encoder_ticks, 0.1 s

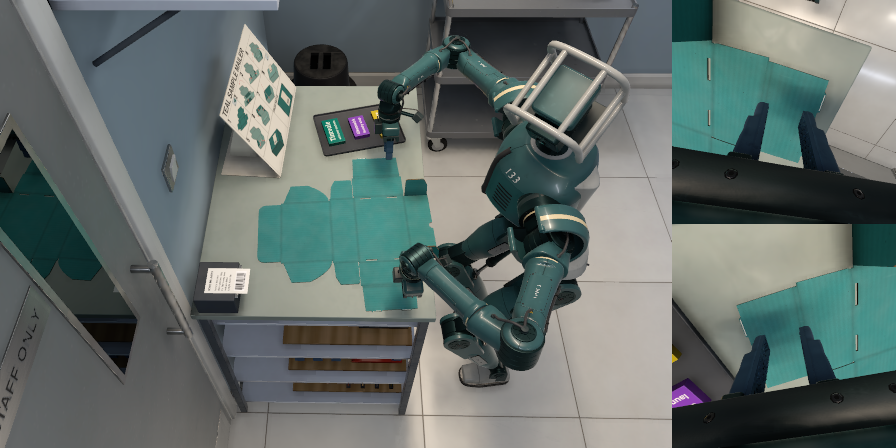R joints 80 64 -77 114 -84 87 -135, 406 -237 74, -2 22 -98, -8 97 22, 32. L joints 117 68 -120 125 -78 70 -124, 369 236 73, 2 -22 -98, -7 97 -22, 32. Torso joints 347. Base. Camera 517 1005 1438, 3 -58 -82, -100 -3 -1
2954,2772,1177,3348,1097,3035,515,32,3380,2817,682,3466,1164,2840,642,32,347,0,0,2048

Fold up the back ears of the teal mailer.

2931,2743,1152,3273,1031,3032,467,32,3335,2786,663,3394,1118,2839,604,32,347,0,0,2048
